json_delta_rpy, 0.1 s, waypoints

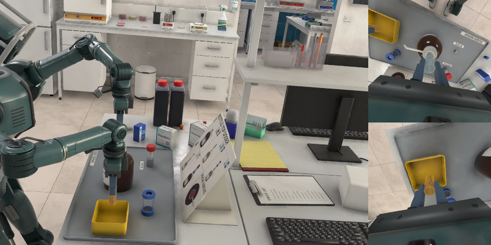R 485 -241 139, 0 0 -100, -8 100 0, 24. L 474 -8 258, -1 1 -100, -16 99 1, 24. Base. Camera 629 -1419 891, 5 92 -39, 100 -2 9

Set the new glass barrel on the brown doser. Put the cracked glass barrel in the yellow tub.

{"right": {"position": {"x": 0.0, "y": 1.0, "z": -9.0}, "rotation": {"roll": 0.3, "pitch": -0.1, "yaw": -0.6}, "grip": 0.19}, "left": {"position": {"x": 0.6, "y": -1.4, "z": -3.9}, "rotation": {"roll": -0.1, "pitch": -0.6, "yaw": -0.1}, "grip": 0.19}, "base": {"forward": -0.2, "left": -0.6, "turn_left": 0.0}}
